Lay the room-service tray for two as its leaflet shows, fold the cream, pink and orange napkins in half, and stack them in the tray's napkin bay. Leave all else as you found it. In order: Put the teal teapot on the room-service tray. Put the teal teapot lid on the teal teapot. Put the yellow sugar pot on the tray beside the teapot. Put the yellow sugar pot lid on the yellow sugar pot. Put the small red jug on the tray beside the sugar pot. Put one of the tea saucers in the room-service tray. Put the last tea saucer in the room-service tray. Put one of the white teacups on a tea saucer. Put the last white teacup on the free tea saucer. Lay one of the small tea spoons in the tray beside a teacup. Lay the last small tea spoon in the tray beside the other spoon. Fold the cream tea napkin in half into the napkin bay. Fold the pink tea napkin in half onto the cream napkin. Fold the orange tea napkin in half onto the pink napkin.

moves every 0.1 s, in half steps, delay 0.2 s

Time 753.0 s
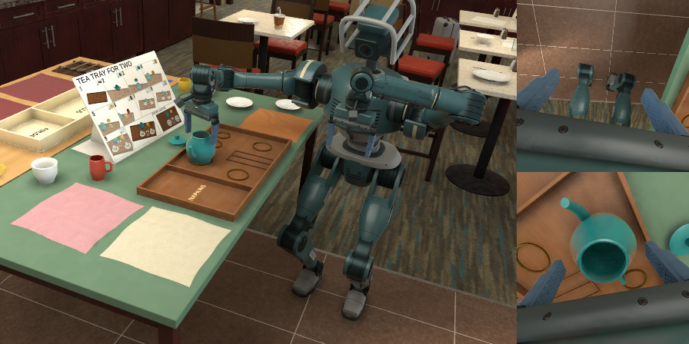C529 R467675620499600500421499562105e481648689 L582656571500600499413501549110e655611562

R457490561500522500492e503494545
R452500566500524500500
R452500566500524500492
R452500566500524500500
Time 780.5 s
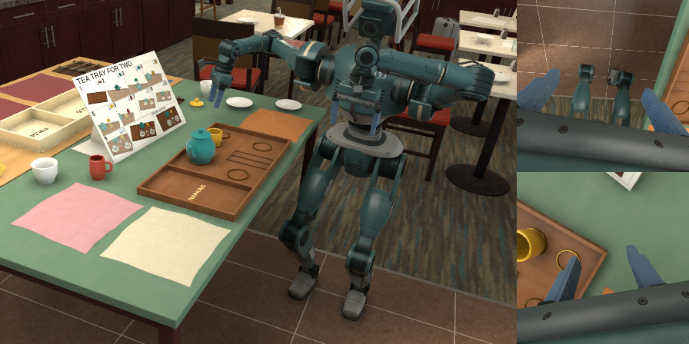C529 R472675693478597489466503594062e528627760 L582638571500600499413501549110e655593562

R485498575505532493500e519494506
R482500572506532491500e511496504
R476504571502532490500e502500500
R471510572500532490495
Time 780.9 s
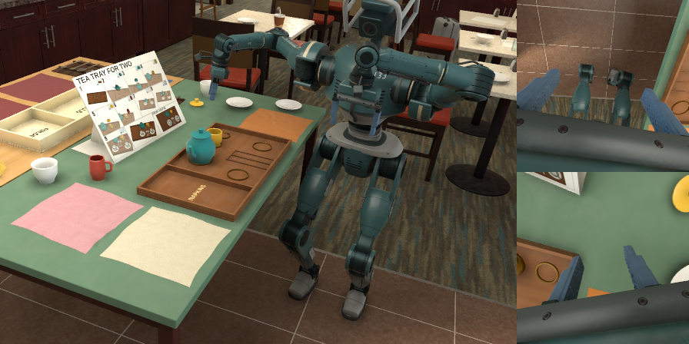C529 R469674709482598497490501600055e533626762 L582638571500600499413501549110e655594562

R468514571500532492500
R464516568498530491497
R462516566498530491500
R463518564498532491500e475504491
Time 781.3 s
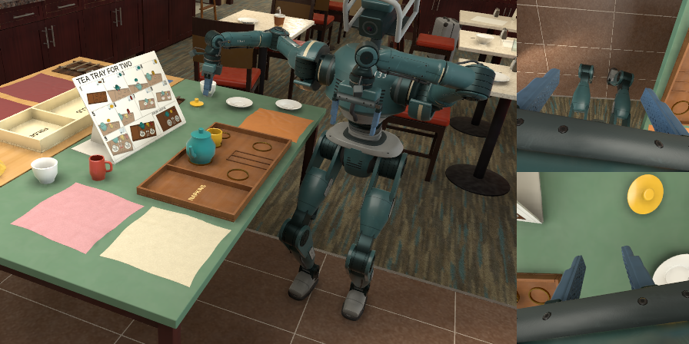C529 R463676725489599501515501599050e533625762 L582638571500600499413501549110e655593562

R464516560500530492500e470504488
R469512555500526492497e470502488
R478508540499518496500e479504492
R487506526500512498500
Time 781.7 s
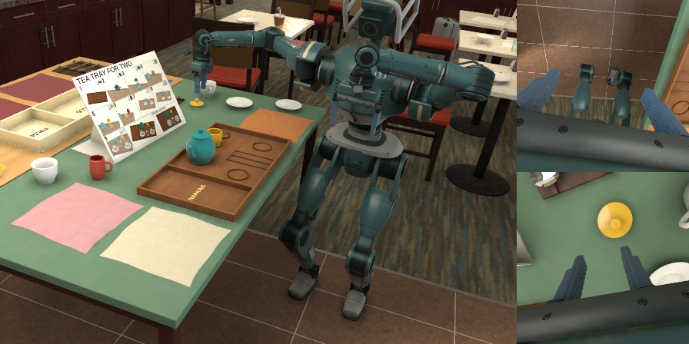C529 R453680741498600500540500592044e526625759 L582638571500600500413501549110e655594562

R493504513
R497500504500502500500
hold
hold
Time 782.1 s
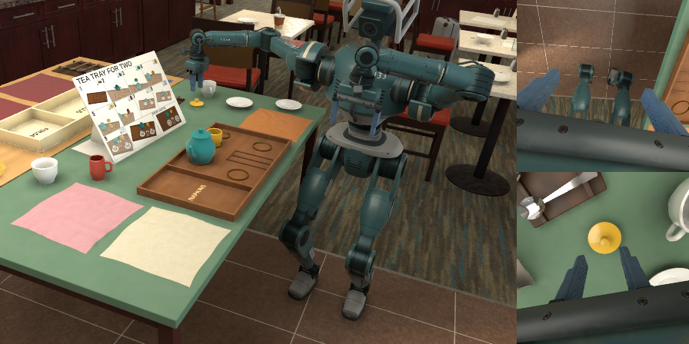C529 R451681746500600500547500588044e525626759 L582638571500600499413501549110e655594562

R500506500
R500514502500500500496
R499522504
R499530504500500500495
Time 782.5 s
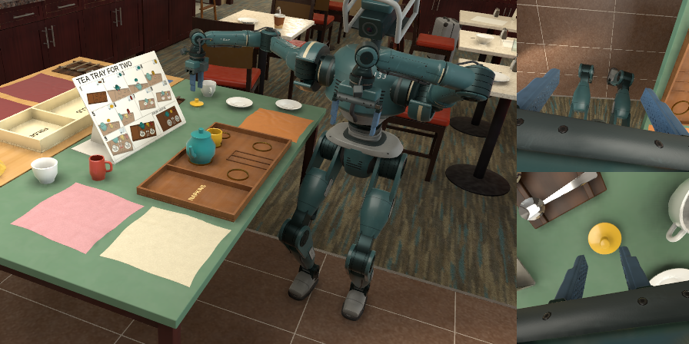C529 R451681746500600500547500588044e525626759 L582638571500600499413501549110e655593562

R499536504
R497538504
R500536502
R500534502500500500496
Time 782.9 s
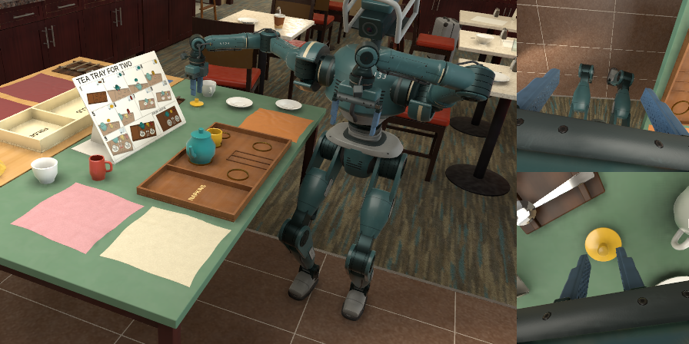C529 R451689747500600500547500588036e524627759 L582638571500600499413501549110e655593562

R500524500e498512498
R500516500e500512500
R500508500
hold
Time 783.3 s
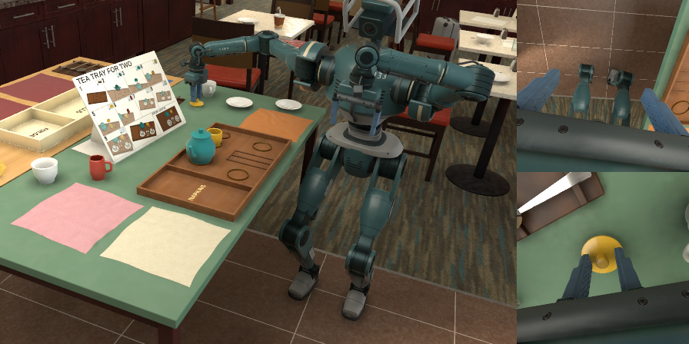C529 R450694747500600500547500588032e524629758 L582638571500600499413501549110e655593562

hold
hold
R500500500500500500496
hold
R500500500500500500496
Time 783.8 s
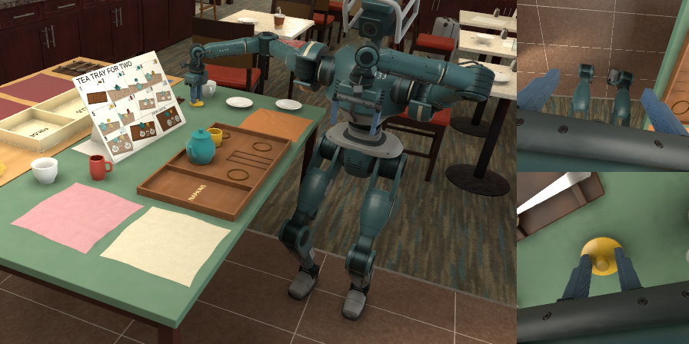C529 R450696747500600500547500588032e524630758 L582638571500600499413501549110e655594562

hold
R500500500500500500496
hold
R500500500500500500496
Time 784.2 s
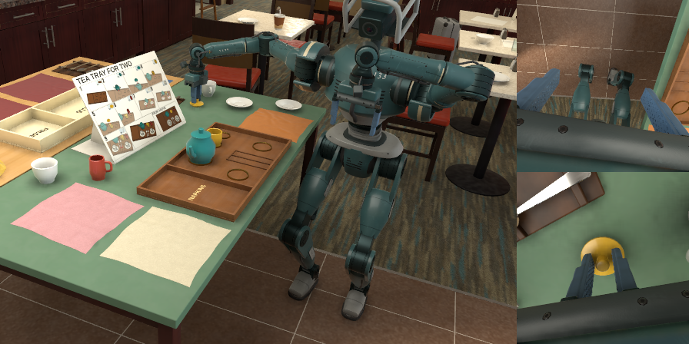C529 R450696747500600500547500588021e524630758 L582638571500600499413501549110e655594562

hold
R500500500500500500496
hold
R500500500500500500496
hold
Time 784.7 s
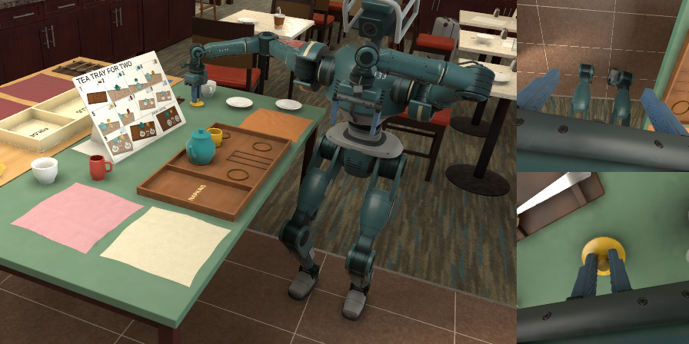C529 R450695747500600500547500588016e524630758 L582638571500600499413501549110e655594562

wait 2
R500490498
R500478498500498500500
R503462496
R505448495500496500500
R507434487500494500500
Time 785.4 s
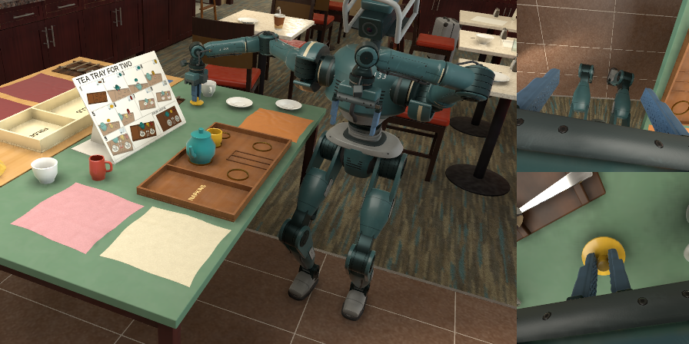C529 R450693747500600500547500588016e524629758 L582638571500600499413501549110e655594562

R508426479500494500500e502482500
R512438462500486500500e500488500
R515456444500476500500e498496500
R518474428500472500500
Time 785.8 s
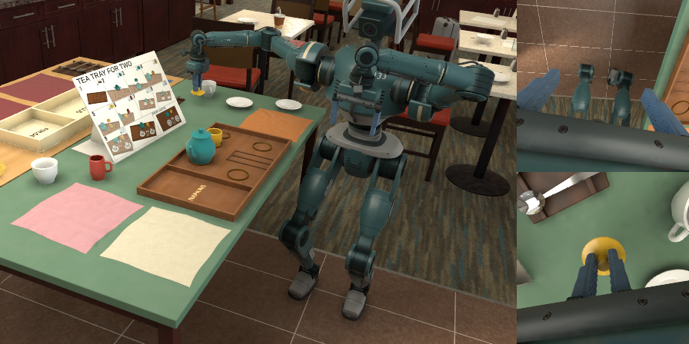C529 R452679744499600500543500590016e525625759 L582638571500600499413501549110e655594562

R520490418500470500500
R521496416500470500500
R521498416498470498500
R521498414498470498500
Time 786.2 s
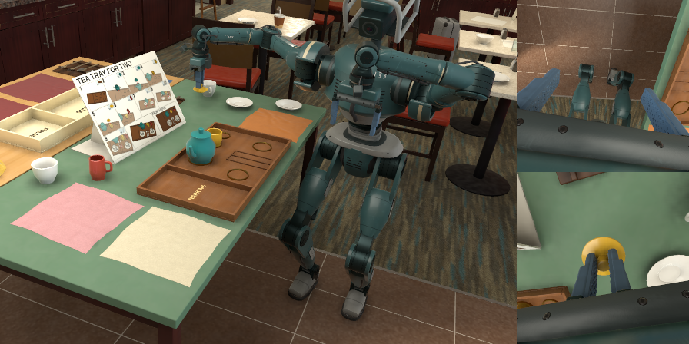C529 R456673729499600501524500597016e525624759 L582638571500600499413501549110e655593562

R521498414500470500500e474506487
R521498416500470500500e469512484
R521498416500472500500
R521498416500472500500
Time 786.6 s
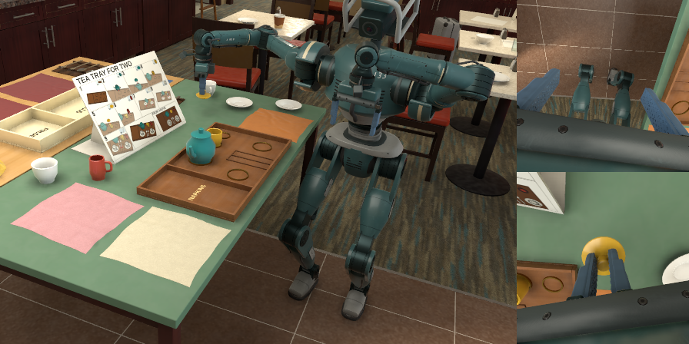C529 R461673708499600500499500600016e518624755 L582638571500600499413501549110e655593562

R521500416498470500500
R521498416498470500500
R521498414500470500500
R521498414500470500500
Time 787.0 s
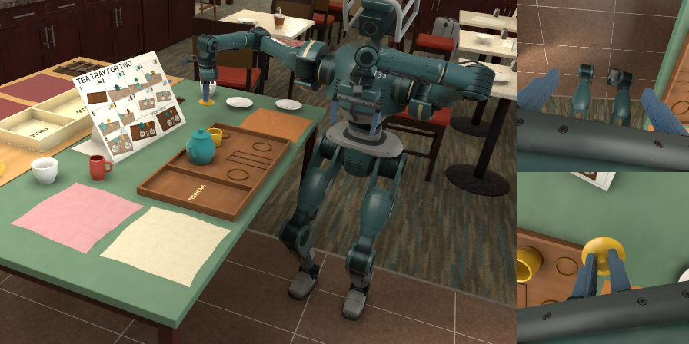C529 R466672690500600500477500597016e509624749 L582638571500600499413501549110e655593562

R521498416500472500500
R521498416500472500500
R521498416498470500500
R520500422498468500500
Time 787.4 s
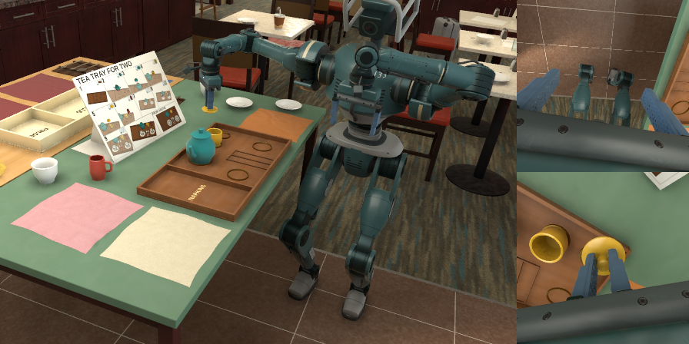C529 R470672673500600500458500591016e501625741 L582638571500600499413501549110e655593562

R518504430500470500500
R515516446500480500500
R510526461500490500500
R504526480
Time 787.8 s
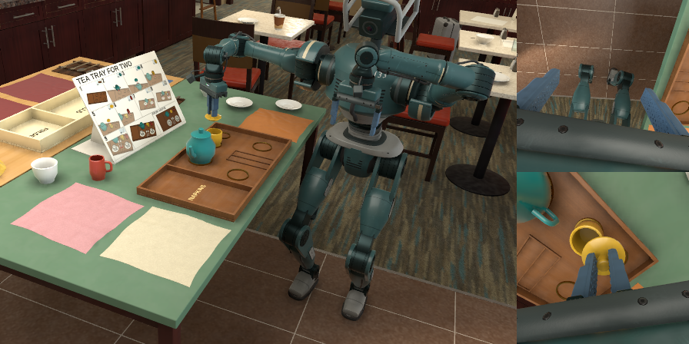C529 R475673655500600500437500577016e491626727 L582638571500600499413501549110e655593562

R501522494
R500512500
hold
hold
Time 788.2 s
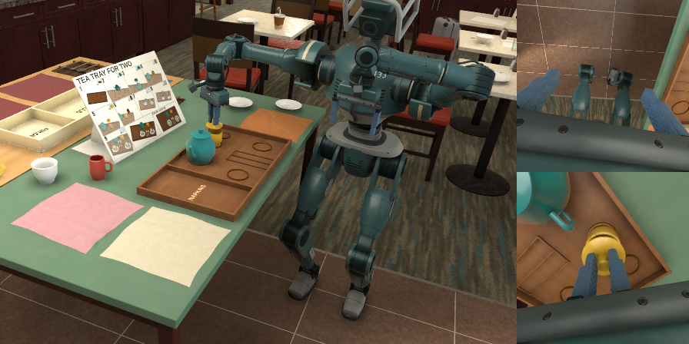C529 R476678651500600500435500576016e489627725 L582638571500600499413501549110e655593562

R500500500
R500504500
R500510500
R500512500
R500512500
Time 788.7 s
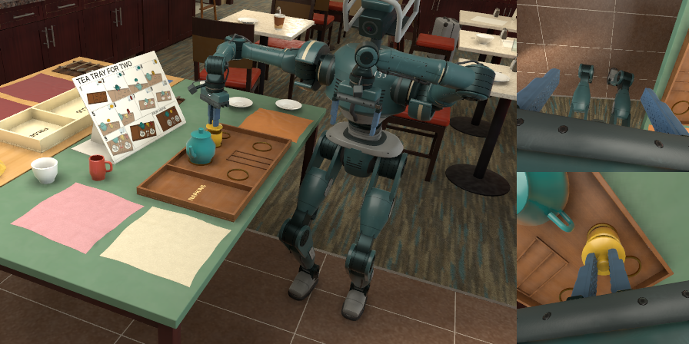C529 R476679651500600500435500576016e489627725 L582638571500600499413501549110e655593562

R500510500
R500508500
R500506500
R500506500
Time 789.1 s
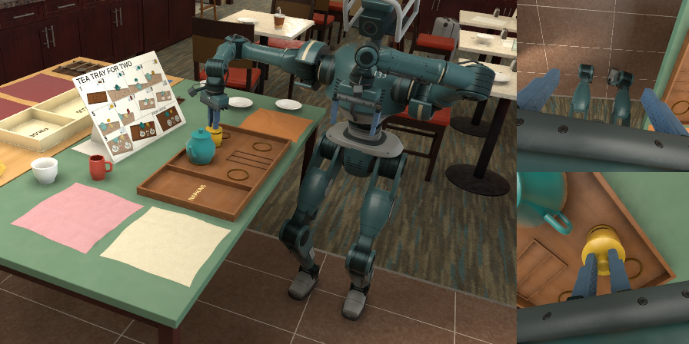C529 R476681651500600500435500576016e489627725 L582638571500600499413501549110e655593562

R500506500
R500506500
R500506500
R500506500
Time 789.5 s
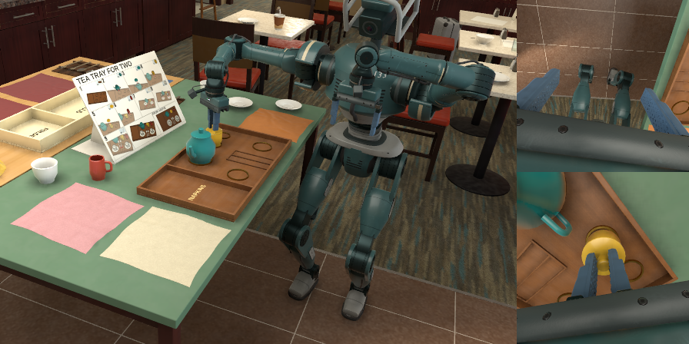C529 R476682651500600500435500576016e489627725 L582638571500600499413501549110e655593562

R500504500
R500504500
R500500500
hold
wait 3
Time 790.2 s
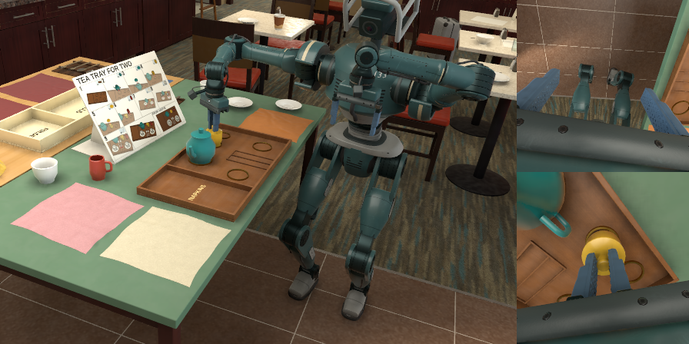C529 R476683651500600500435500576016e489627725 L582638571500600499413501549110e655593562

hold
R500500500500500500524
hold
hold
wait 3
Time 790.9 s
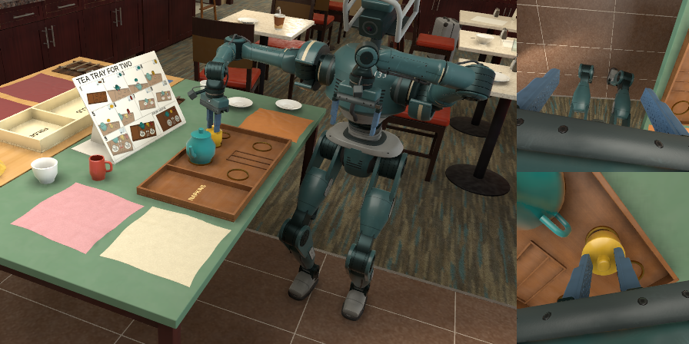C529 R476683651500600500435500576035e490627725 L582638571500600499413501549110e655593562

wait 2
R500490500
R500478500
R500462500
R500448500500502500505
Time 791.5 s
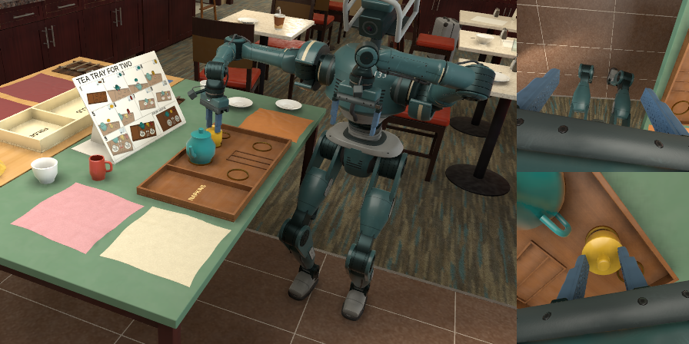C529 R476682651500600500435500576040e490627725 L582638571500600499413501549110e655593562

R500448498500508500500
R499458496500516500508
R499472496500524500500
R498480498500528500505
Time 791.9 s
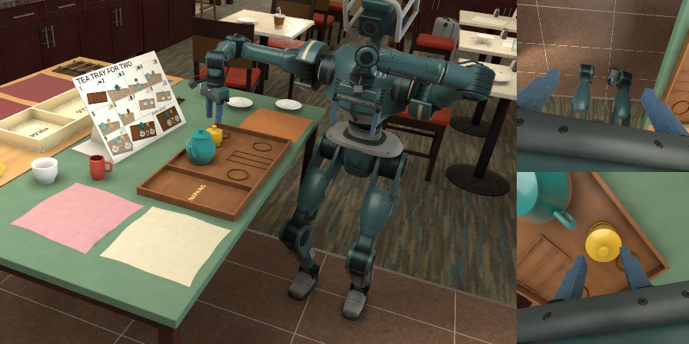C529 R476671651499600500438500579049e489627724 L582638571500600499413501549110e655593562

R498482498500530500500
R499482496500530500505
R501484496500530500500
R499484496500532500505
